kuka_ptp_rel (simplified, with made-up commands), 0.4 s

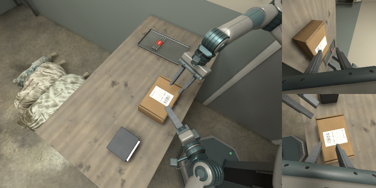R joints 100 38 -94 105 -80 65 -4, 628 -74 1017, 14 40 -90, 94 -33 0, 50. L joints 44 39 -44 139 -148 70 145, 595 66 1029, 73 -57 -39, 47 0 88, 50. Torso joints 672. Base. Camera 609 296 1607, 22 -37 -90, -84 -55 2

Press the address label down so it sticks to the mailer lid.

R: PTP_REL {A1 0.81, A2 2.50, A3 1.02, A4 0.74, A5 1.53, A6 1.70, A7 -1.59}
L: PTP_REL {A1 -0.01, A2 0.01, A3 0.00, A4 -0.07, A5 0.02, A6 -0.06, A7 -0.03}
L: GRIP(50.8)
